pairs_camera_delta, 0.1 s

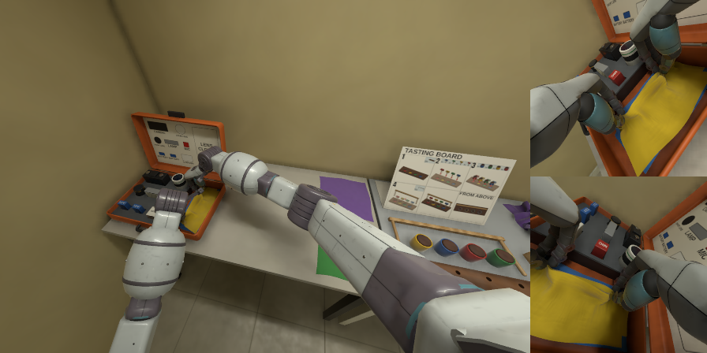R -331 67 897, 1 71 71, -93 -25 27, 0, tips 23 51 152, 31 69 155, 6 69 154. L -375 179 782, 1 71 70, 79 43 -44, 0, tips 24 -53 152, 31 -71 155, 6 -60 153. Base. Head -5 45. Camera 1524, 0 -71 -71

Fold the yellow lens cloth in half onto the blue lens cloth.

R: position x=-1 y=+1 z=+2 rotation rx=+0.1 ry=+0.0 rz=+0.0 thumb thumb_x=+1 thumb_y=+22 thumb_z=-9 index index_x=-2 index_y=-17 index_z=-7 middle middle_x=+1 middle_y=-8 middle_z=-4 | L: position x=-1 y=+1 z=+2 rotation rx=+0.1 ry=-0.1 rz=+0.0 thumb thumb_x=+0 thumb_y=-21 thumb_z=-9 index index_x=-1 index_y=+18 index_z=-7 middle middle_x=+0 middle_y=+4 middle_z=-3 | base forward=+0 left=+0 turn_left=+0.0
